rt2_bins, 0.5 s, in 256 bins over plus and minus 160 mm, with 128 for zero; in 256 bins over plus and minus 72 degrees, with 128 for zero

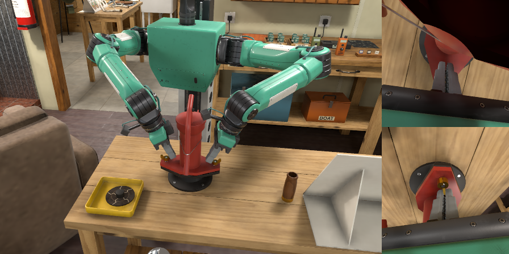R 675 149 85, -19 37 -91, -89 -46 0, 3. L 659 273 86, 10 -40 -91, -97 -25 0, 3. Base. Camera 1452 444 677, -83 -25 -51, -29 96 1

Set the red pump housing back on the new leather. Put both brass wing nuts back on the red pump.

0 128 128 128 128 128 126 205 128 128 128 128 128 126 205 128 128 128
